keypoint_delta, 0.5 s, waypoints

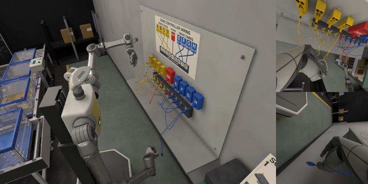R 30 1305 837, 63 70 35, -53 5 85, 10, tips 16 32 134, 16 69 135, 7 47 80, -11 44 71. L -108 685 1297, -12 38 -92, -34 -88 -32, 10, tips 15 -32 134, 16 -69 135, 7 -47 80, -11 -43 71. Base. Camera 1856, -6 60 80, 100 10 0

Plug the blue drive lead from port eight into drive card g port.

R533559522503498495499498503t500500500i500500500m500500500r500500500 L500500500498496499502504501t500500500i500500500m500500500r500500500
